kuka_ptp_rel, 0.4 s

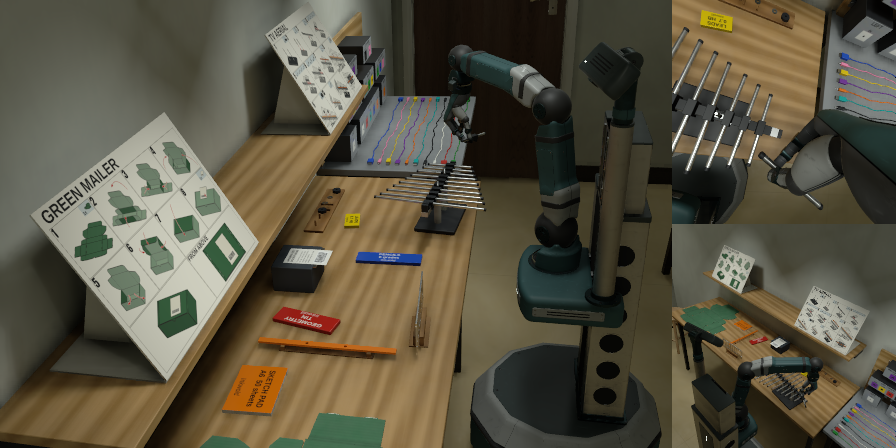R joints 43 1 84 95 -12, 326 -239 212, -51 32 -80, 68 -42 -60, 0, tips 15 38 124, 16 56 125, 7 45 62. Torso joints 319. Base. Camera 156 1911 1025, 24 -86 -45, -97 -24 -7

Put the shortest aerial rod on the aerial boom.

PTP_REL {A1 0.04, A2 2.66, A3 -2.17, A4 1.17, A5 12.64}
SET_base({forward -0.1, left 0.0, turn_left 0.05})
